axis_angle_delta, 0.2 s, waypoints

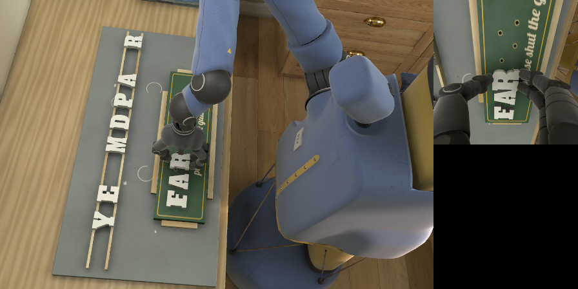R 494 41 66, -2 0 -100, -100 1 2, 48, tips 0 -36 176, 15 35 178, -15 35 178. Base. Camera 525 627 1268, -10 -47 -88, -99 -5 13

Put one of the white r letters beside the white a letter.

position: 0.0 -0.1 -0.2; rotation: -0.78 0.62 0.12 0.2; gripper: 3.4; thumb: 0.0 1.0 -0.2; index: 0.0 -0.8 -0.2; middle: 0.0 -0.8 -0.2
base: 0.0 0.0 0.0
